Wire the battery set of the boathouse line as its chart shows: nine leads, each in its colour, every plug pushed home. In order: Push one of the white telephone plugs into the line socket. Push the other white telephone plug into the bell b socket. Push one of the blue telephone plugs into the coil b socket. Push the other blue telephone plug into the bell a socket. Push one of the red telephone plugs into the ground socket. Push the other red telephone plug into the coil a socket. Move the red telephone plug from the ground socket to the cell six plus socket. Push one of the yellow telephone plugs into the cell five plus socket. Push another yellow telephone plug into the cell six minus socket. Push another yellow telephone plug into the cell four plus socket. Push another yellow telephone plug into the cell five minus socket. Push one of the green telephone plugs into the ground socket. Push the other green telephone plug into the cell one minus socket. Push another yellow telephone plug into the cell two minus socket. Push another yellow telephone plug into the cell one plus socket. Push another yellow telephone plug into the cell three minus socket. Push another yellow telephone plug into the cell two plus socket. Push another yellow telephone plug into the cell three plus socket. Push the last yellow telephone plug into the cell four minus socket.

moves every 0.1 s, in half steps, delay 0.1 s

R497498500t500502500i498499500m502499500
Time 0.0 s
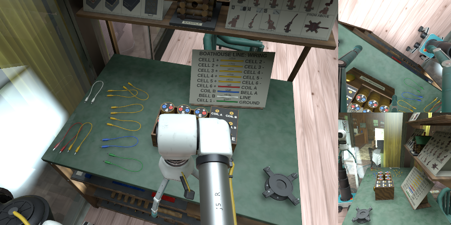C552 R501665309500600500402500520175t500404700i583548700m417548700e504602221

Rt500504500i495497501m505497501
Rt500521506i481489506m519489506
Rt500521505i481489505m519489505
Rt500522504i481489504m519489504
Rt500522503i481489503m519489503
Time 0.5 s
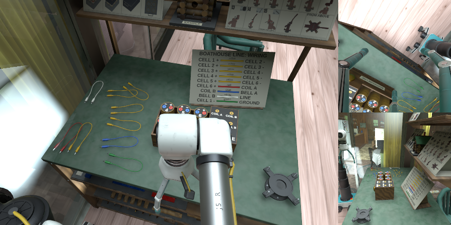C552 R501665309500600500402500520141t500423704i567538704m433538704e504602221

Rt500522502i481489502m519489502
Rt500522501i481489501m519489501
Rt500517499i484491499m516491499
Rt500513498i488493498m512493498
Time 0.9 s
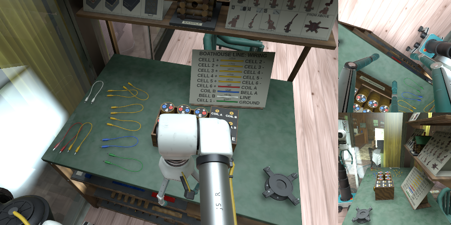C552 R501665309500600500402500520086t500451707i543525707m457525707e504602221

Rt500510498i491495498m509495498
Rt500509497i492496497m508496497
Rt500508497i493496497m507496497
Rt500507497i493496497m507496497
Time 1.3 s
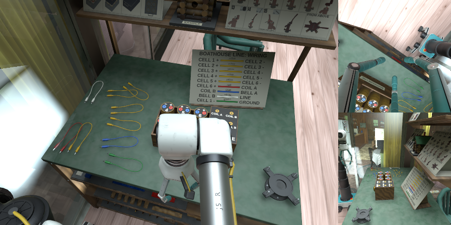C552 R501665309500600500402500520054t500467704i529517704m471517704e504602221

Rt500508497i494496497m506496497
Ri495497497m505497497
hold
R494498500
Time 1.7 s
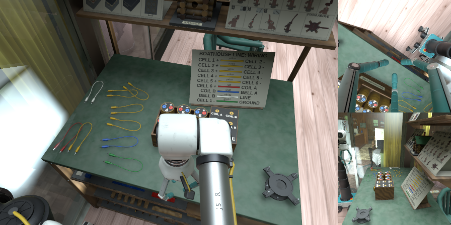C552 R501665309500600500402500520034t500477700i520512700m480512700e504602221

hold
hold
hold
hold
B505503500
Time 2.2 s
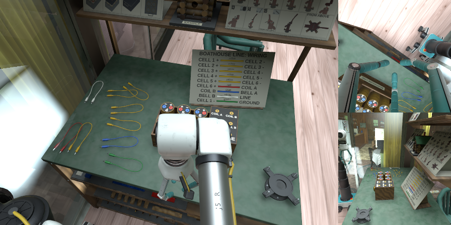C552 R501665309500600500402500520031t500478700i519511699m481511699e504602221

B516509500
B529517500
B537522500
B537522500
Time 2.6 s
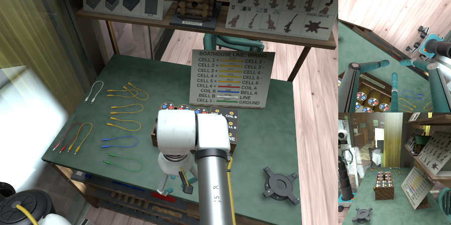C552 R500666315500600501402500520031t500478700i519511699m481511699e502602228

B528517500
B514508501
hold
hold
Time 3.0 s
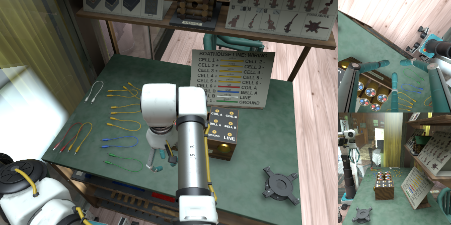C552 R492665330501600500402501519031t500478700i519511699m481511699e498602241

hold
hold
hold
hold
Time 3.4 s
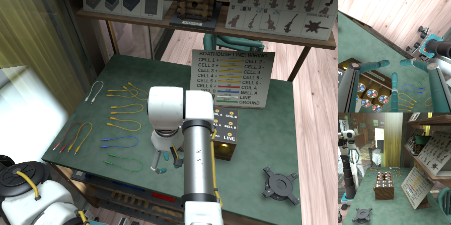C552 R496666328500600500402500519031t500478700i519511699m481511699e498602240

hold
hold
hold
hold
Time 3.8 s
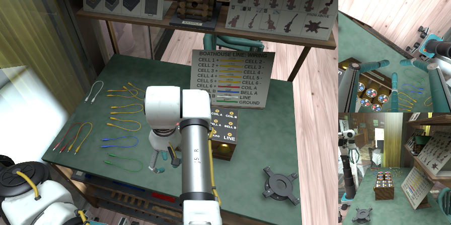C552 R494665329500600500402500519031t500478700i519511699m481511699e498602240

hold
hold
R497500503500496500500
R495500509500490500500
R494502516501484501500
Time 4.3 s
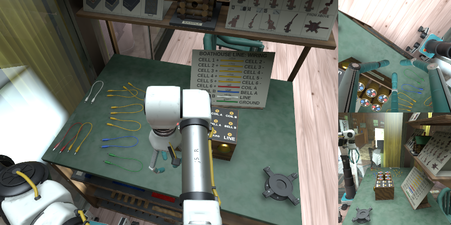C552 R494665329500600500402500518031t500478700i519511699m481511699e498602240

R493504526501476501500
R492506533502466504500e520518526
R491508540502458504500e526524537
R487510547503450506500e528526544
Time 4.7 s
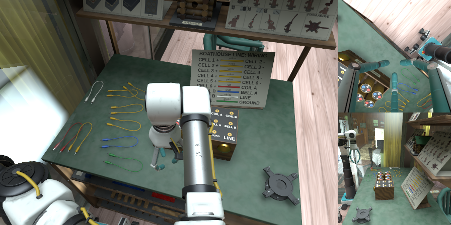C552 R493666333499600501400499504031t500478700i519511699m481511699e500603244

R483510555504442504500e529526551
R479512562504434504500e532530557
R475512569507426504500e531532567
R469512575507420504500e532532575
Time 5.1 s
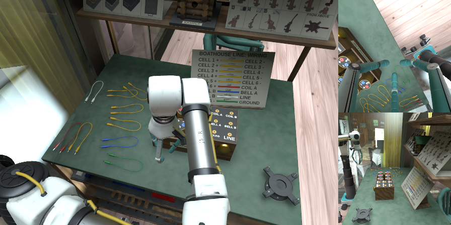C552 R491668342495600502405496470031t500478700i519511699m481511699e506608252

R464512581507414504500e531532585
R457510585507408504500
R452508591510402504500
R446508594510398504500
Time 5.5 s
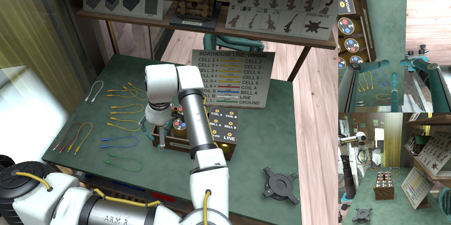C552 R485670356492600502431496428031t500478700i519511699m481511699e511614267

R439508596513394504500
R431506597513390504500e510528617
R424504596514386502500e503522622
R415500596513382501500e496514626
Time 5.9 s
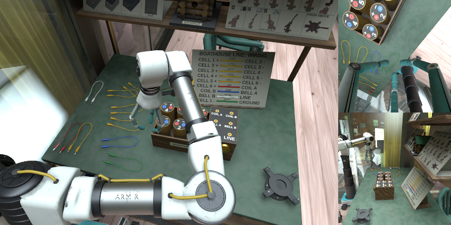C552 R475672372488599502486500401031t500478700i519511699m481511699e515620288

R409498593514380499500
R404494591516380501500
R399494587516380501500
R395492583514380499500e465508622
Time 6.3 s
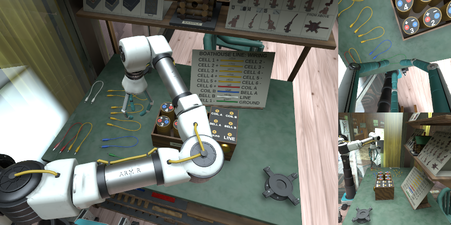C552 R461672388486599500552507415031t500478700i519511699m481511699e513622310

R390492579515380498500e456502622
R386490572515382498500e450496617
R384490565514386497500e444496612
R385486558513388498500e440494608
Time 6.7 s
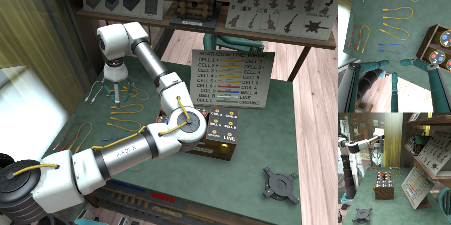C552 R443671401488599499594511468031t500478700i519511699m481511699e505623333

R386484551511392497500e437488599
R387486543510394495500
R391484536510400495500
R394488530510404495500
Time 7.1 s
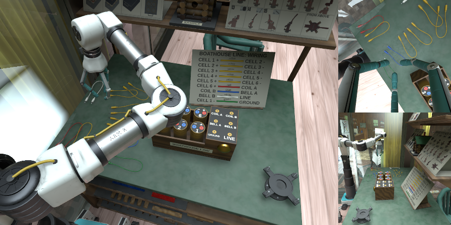C552 R425668410491600498595509530031t500478700i519511699m481511699e494621351

R401488526508412494500
R406488520507418495500
R413488515505424494500
R420490511504432496500
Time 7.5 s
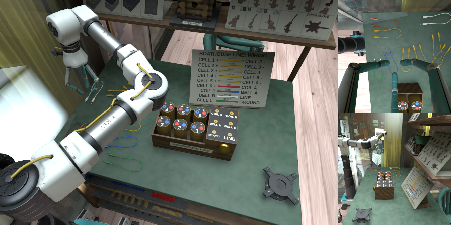C552 R409667415495600498568505573031t500478700i519511699m481511699e482619364

R428490508504438496500
R436492504504448496500
R446494502503456497500
R456494501503464497500
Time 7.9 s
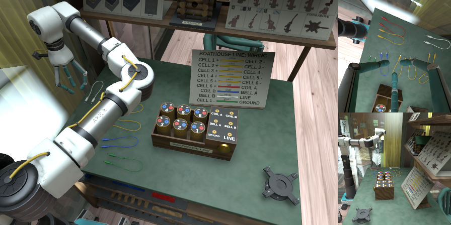C552 R397665416498600499539501592031t500478700i519511699m481511699e472617372

R467496500501472499500
R476496500501482499500
hold
hold
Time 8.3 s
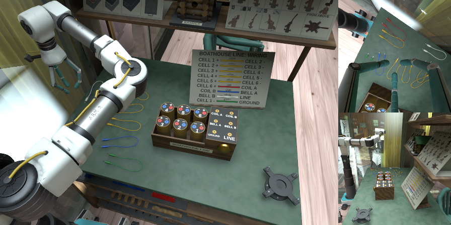C552 R392665417500600500524500597031t500478700i519511699m481511699e467616375

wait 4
R496498496
hold
hold
hold
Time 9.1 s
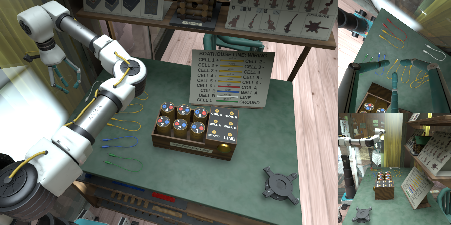C552 R392665417500600500524500597031t500478700i519511699m481511699e467616375

R497498500t500502499e506496497
R494492519501498501500t500505499i496498500m504498500e501482499
R491484543503500506500t500504500e493468502
R484474577506500511500t500501500i499500500m501500500e482468508
R481466604506500517500t500507498i491495497m509495497e472474513
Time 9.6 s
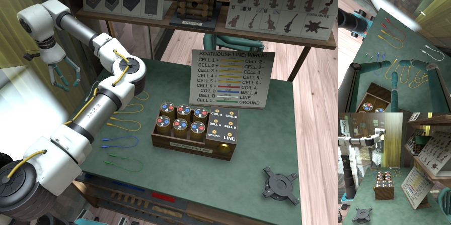C552 R391664419499600501523500597024t500482699i516510699m484510699e466613375

R477458626509500519500t500501500i499499500m501499500e456482522
R475456634511500521500t500499501
R475454637511500521500
R474452636511500521500
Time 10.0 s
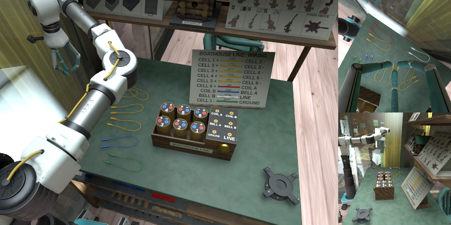C552 R388658439489599504524499597019t500484699i514508699m486508699e459609378

R475454631511500521500
R476460621512500519500
R480468596511500515500
R485476570509500511500
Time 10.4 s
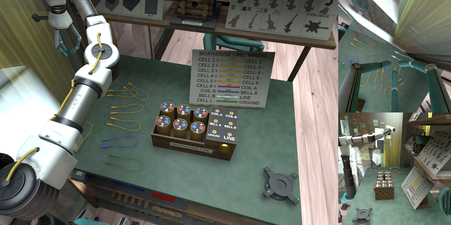C552 R383650461477597508524497597021t500483700i515508699m485508699e445606383

R490484537
hold
hold
hold
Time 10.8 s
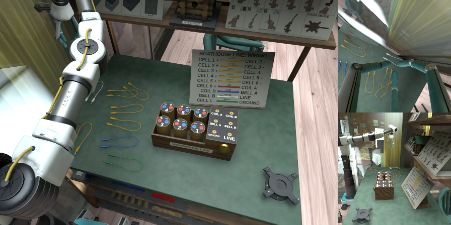C552 R381647471472595511524496597021t500483700i515508699m485508699e437604385

hold
hold
hold
Re499484499
Re500472497
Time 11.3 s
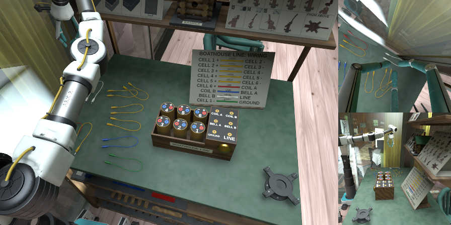C552 R381647471472595512524495597021t500483700i515508699m485508699e438604385

Re503464494
R497498497e501462493
Re498462493
Re498466493
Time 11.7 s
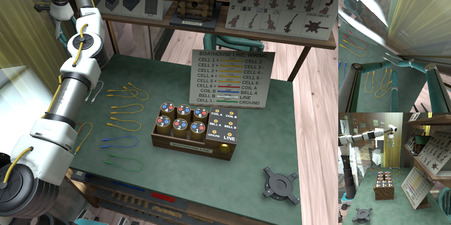C552 R381647471472595512524495597021t500483700i515508699m485508699e439599384

Re495466493
R497498497e494466492
Re491464492
Re490464491
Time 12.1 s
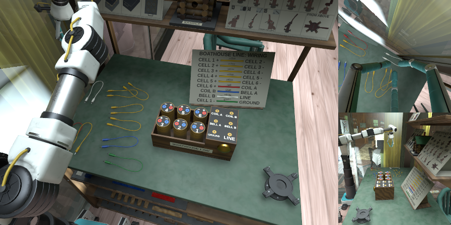C552 R381647471472595512524495597021t500483700i515508699m485508699e439592382

Re488466492
Re487468491
R497498497
hold
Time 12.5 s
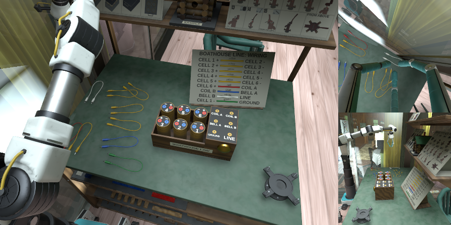C552 R381647471472595512524495597021t500483700i515508699m485508699e437586380

hold
hold
hold
R497500497
R497506497e499518504
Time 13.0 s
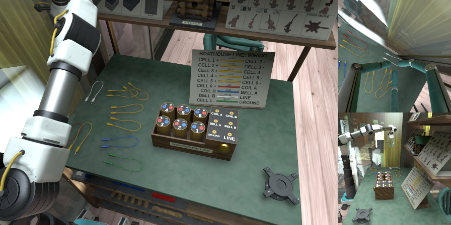C552 R381647471472595512524495597021t500483700i515508699m485508699e437584379

R497516497e502532507
R497528497e503548508
R497536497e503558508
R497546497e502566507
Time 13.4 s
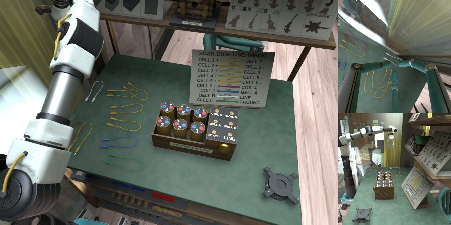C552 R381650471472595512524495597021t500483700i515508699m485508699e437587380

R497554497e502572507
R497564497e503578508
R497570497e508582510
R499566499e506576508
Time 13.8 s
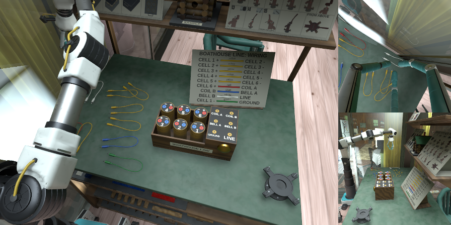C552 R381660471472595512524495597021t500483700i515508699m485508699e438598381

R499560499e505570507
R497558497e503570508
R497558497e503570508
R497558497e505572510
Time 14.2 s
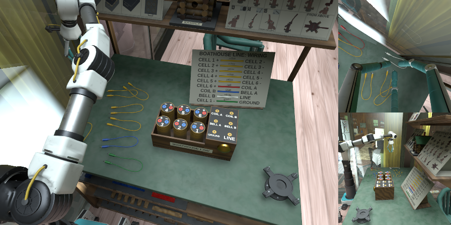C552 R381670471472595512524495597021t500483700i515508699m485508699e440610382

R499562499e506572511
R497562497e508572510
R497564497499500501500e509570511
R497558497e508568512
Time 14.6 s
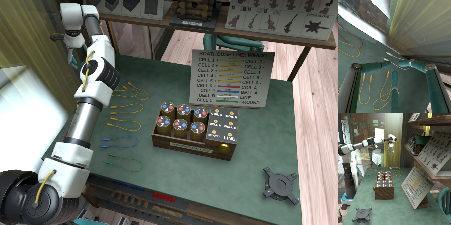C552 R381681471472595512524495597021t500483700i515508699m485508699e441621383

R499558499e508568512
R499558499e510568512
R499560499e512568514
R497560497e512570514
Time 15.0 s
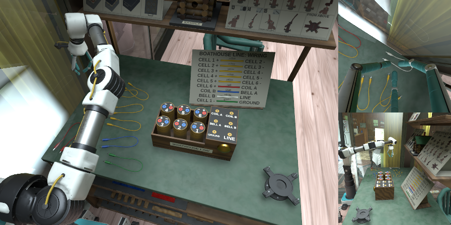C552 R381691472471595511524496597021t500483700i515508699m485508699e444632384

R497560497499500499500e513570515
R497560497e515570516
R497562497e516570518
R499560499e518570516
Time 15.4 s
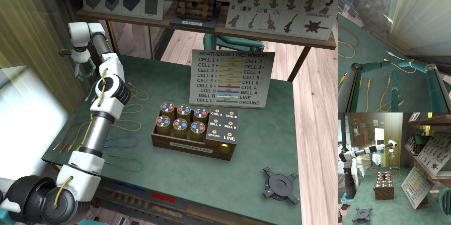C552 R381701471472595511524496597021t500483700i515508699m485508699e446642386

R497552497e515562516
R497544497e515554513
R497544497e513554515
R499544499e515554516
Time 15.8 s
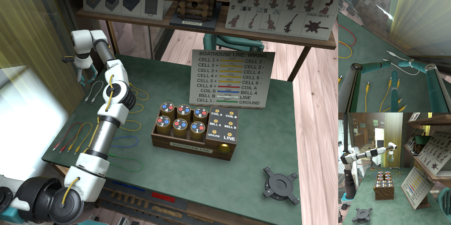C552 R381710471472595511524496597021t500483700i515508699m485508699e450652389

R497550500e516562518
R497550497e519564520
R497554497e521570522
R497550497e524570522
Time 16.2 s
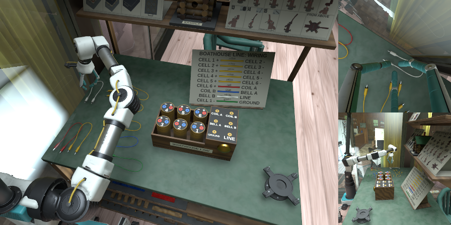C552 R381719471472595511524496597021t500483700i515508699m485508699e453661391

R497546497e522570523
R496538496e519566523
R498530496501500499500e516554518
R498518496e512544514
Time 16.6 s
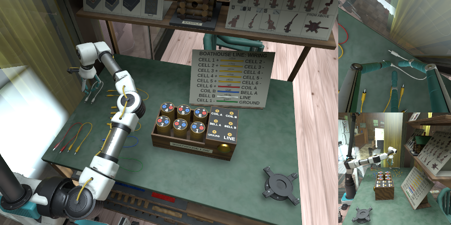C552 R381726471472595511524496597021t500483700i515508699m485508699e457672395

Re506530508
R497500494
R497502497500500500500
hold
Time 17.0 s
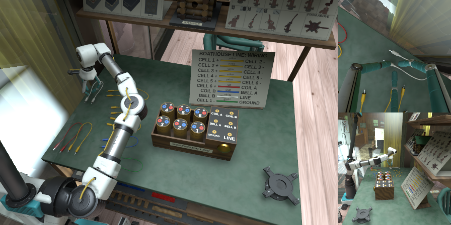C552 R381728471472595512524495597021t500483700i515508699m485508699e458677396

hold
hold
R497508506488498495500
R496516510478498491500
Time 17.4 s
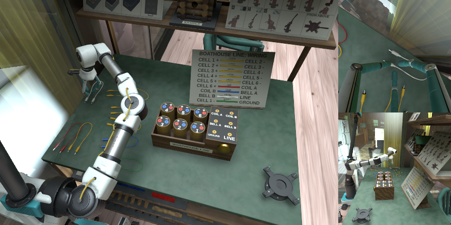C552 R381728471472595512524495597021t500483700i515508699m485508699e459677396

R495524517465496485500
R495530520460496482500
R495528517460496482500
R495524514465496485500
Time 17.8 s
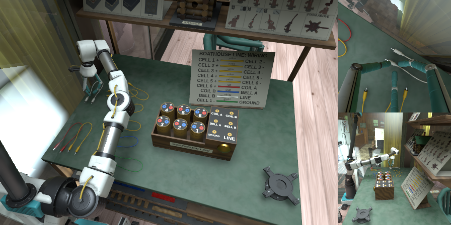C552 R382732473480598492522512597021t500483700i515508699m485508699e444678401

R496514507478498488500
R497504500490498493500
hold
hold
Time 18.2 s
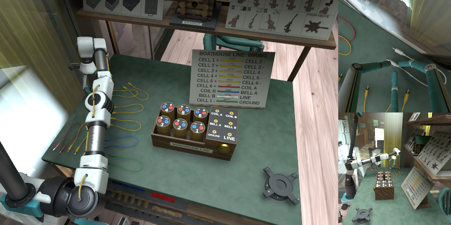C552 R381734474485597479522524595021t500483700i515508699m485508699e420682405

hold
hold
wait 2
R500502494
R500502492
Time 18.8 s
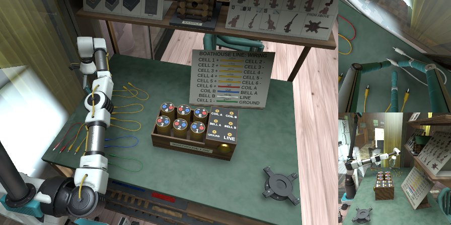C552 R382734474486597479521523595021t500483700i515508699m485508699e420682405

hold
hold
hold
R498504496
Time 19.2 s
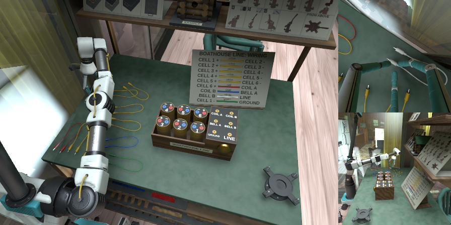C552 R382735473486597479521523595021t500483700i515508699m485508699e421682405

R494518495499500499500
R491532495
R490530493
hold
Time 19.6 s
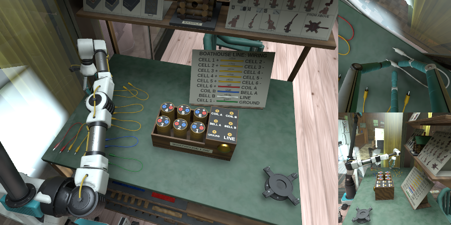C552 R381738473486597479521524595021t500483700i515508699m485508699e421683405

hold
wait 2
R498502496
R500504494
hold
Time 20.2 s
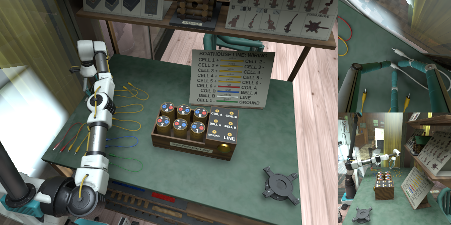C552 R381739473486597479522524595021t500483700i515508699m485508699e421684405

R500506494
R500504494
R500506494
R500506494
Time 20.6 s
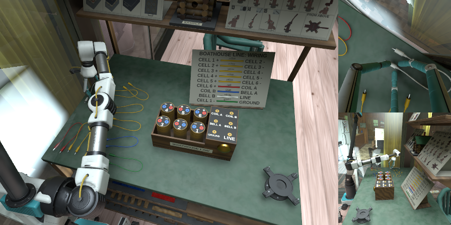C552 R381740473486597479521524595021t500483700i515508699m485508699e423684405

R500506494
R500506494
hold
R500504494
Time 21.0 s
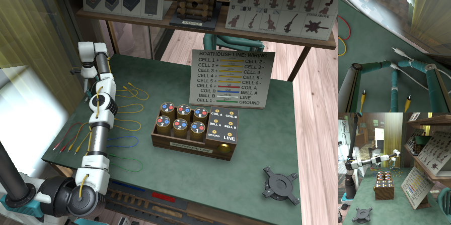C552 R381741473486597479521524595021t500483700i515508699m485508699e424685405

R500506494
R500506494
R500506494
R498504496
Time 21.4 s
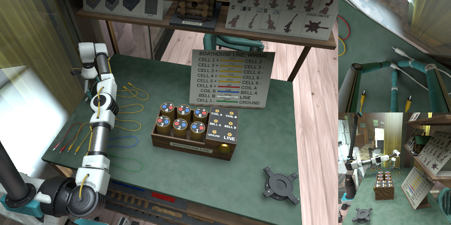C552 R381742473486597479522524595021t500483700i515508699m485508699e425685405

R498504496
R500506497
R501506496
R501506496
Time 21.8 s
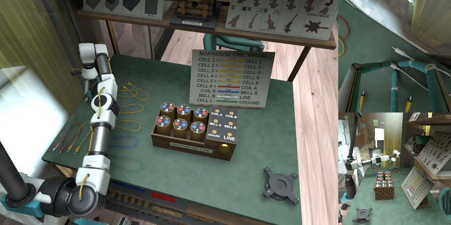C552 R381743473486597479521524595021t500483700i515508699m485508699e425686405

R500506494
R498508496
R497500497
Rt500499500
